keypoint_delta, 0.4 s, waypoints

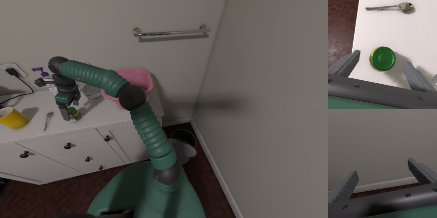R 234 605 -477, 90 34 27, 28 2 -96, 110. L -495 437 392, -40 92 -5, -12 0 99, 96. Base. Head 86 47. Camera 1302, 0 74 68, 100 0 0

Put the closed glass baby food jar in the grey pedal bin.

R500500500 L485537498499499499499499499 B500500500 E499500
